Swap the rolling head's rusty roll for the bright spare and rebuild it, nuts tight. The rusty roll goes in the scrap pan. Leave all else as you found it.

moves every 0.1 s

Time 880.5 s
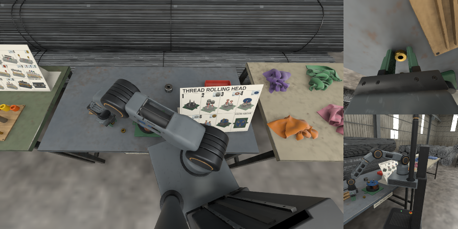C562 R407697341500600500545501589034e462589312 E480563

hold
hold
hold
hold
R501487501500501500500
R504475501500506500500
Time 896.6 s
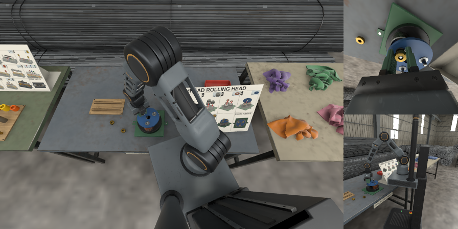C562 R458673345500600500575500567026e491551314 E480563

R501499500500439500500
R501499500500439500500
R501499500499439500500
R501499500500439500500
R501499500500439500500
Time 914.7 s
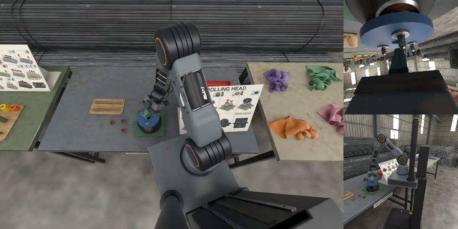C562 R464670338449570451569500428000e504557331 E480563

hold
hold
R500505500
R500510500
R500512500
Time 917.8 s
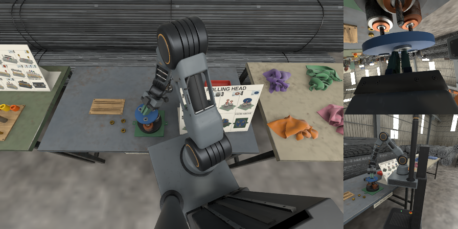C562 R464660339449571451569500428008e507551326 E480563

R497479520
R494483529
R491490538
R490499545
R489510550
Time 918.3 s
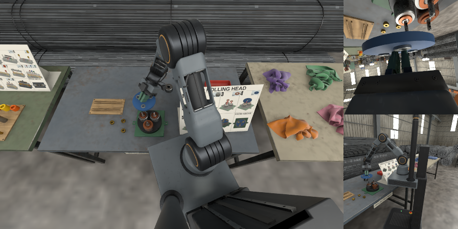C562 R460656358449571451569499428008e507554330 E480563

R489519552
R489528549
R491534543
R493538534
R495539525
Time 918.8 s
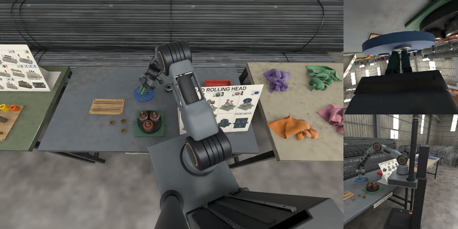C562 R455674380450571450570499428008e503578345 E480563

R496537517
R498534511
R499528506
R500524503
R500518501
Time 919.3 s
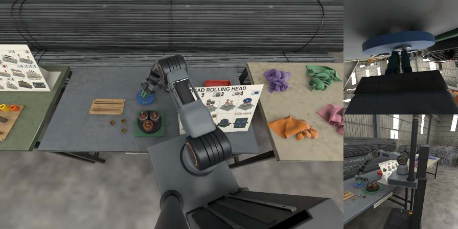C562 R454691384449571451569500428008e501596351 E480563

R500512500
R500507500
R501503501500500500495
R501501501
R501500500
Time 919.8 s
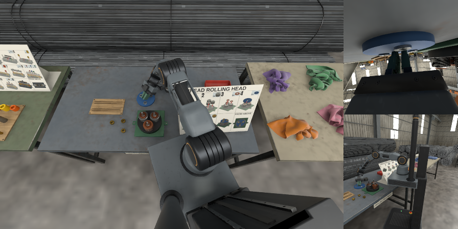C562 R454694385449571451569500428004e501601351 E480563

hold
R501501499500500500500
hold
R500501500
hold
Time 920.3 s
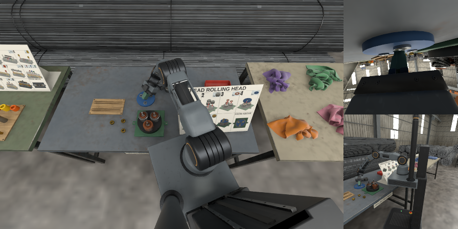C562 R454695385449571451569500428000e501600352 E480563

hold
hold
R500488499500500500540
R501475497501499500540
R503462490503496497540
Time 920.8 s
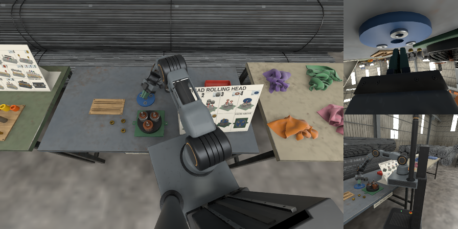C562 R454688384450572451570500429008e501596351 E480563

R505456480505492494540
R508457469509487492540
R511462459513483490500
R512468453515481489500
R513474450517480489500
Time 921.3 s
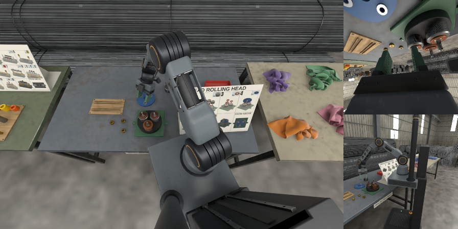C562 R459668365475588459586501450052e499565336 E480563

R513479448519478490500
R513484446520477491500
R513491445521476493500
R513499447522477495500
R510512456518481497500
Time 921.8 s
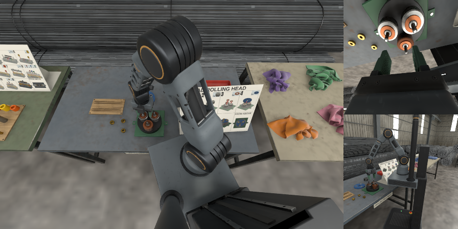C562 R465663337498600491599501489052e500544310 E480563

R507523468513486498500
R503529484507492499500
R501528495
R501525500
R500521500500500500460
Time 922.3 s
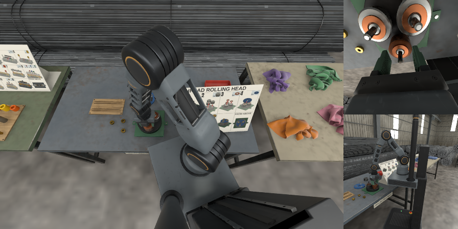C562 R467678330500600500600500499052e492548309 E480563

R500512500500500500460
R500504500500500500460
R500500500500501500460
R501500500500500500460
hold
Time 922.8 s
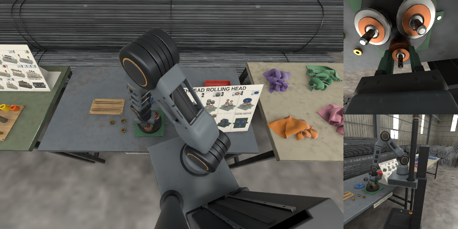C562 R467680330500600500600500499039e490550311 E480563

hold
hold
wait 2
R501488500
R501476500
R500469500
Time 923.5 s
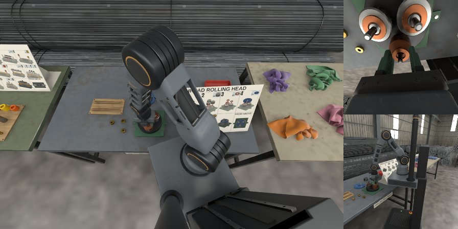C562 R467675330500600500600500499039e493547308 E480563

R496469499
R480472497
R462480494
R448497492
R443512491
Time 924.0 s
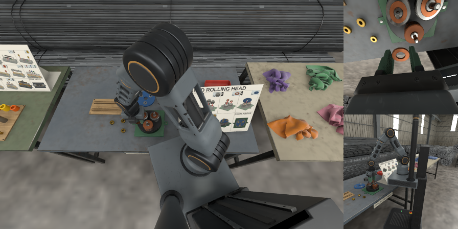C562 R456663329500600500600500499039e493544302 E480563

R443523491
R444528491
R445533491
R447535492
R451539492
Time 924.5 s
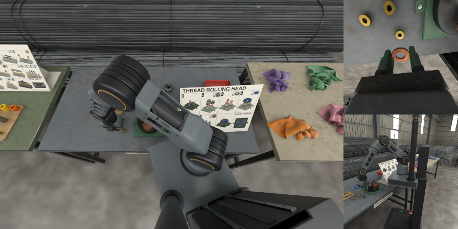C562 R423678323501600500600499499039e472562302 E480563

R457540493
R468537494
R480532497
R491524499
R497518500500500501513
